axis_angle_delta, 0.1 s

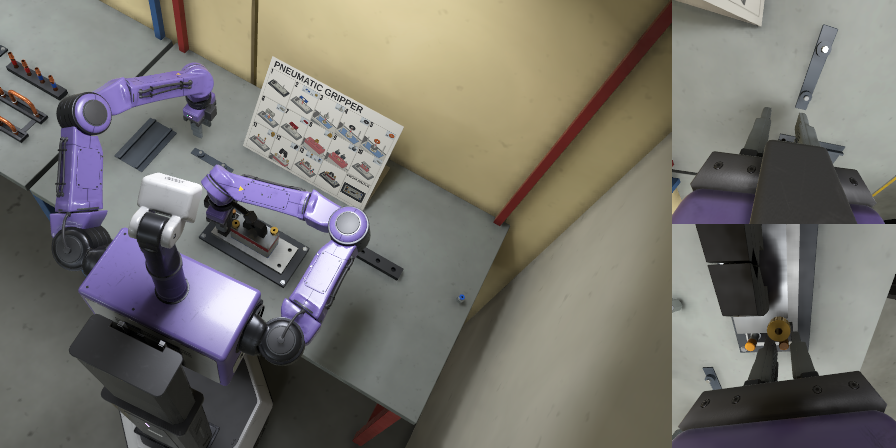R 354 58 80, 0 0 -100, -100 -5 0, 22. L 595 262 85, 0 0 -100, -100 4 0, 36. Base. Camera -275 -341 1547, 46 8 -88, 40 -91 13

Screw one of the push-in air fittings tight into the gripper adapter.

right position: 0.0 0.0 4.4
left position: -1.6 -6.5 -0.1; rotation: 0.00 0.00 1.00 15.9
base: 0.0 0.0 0.0
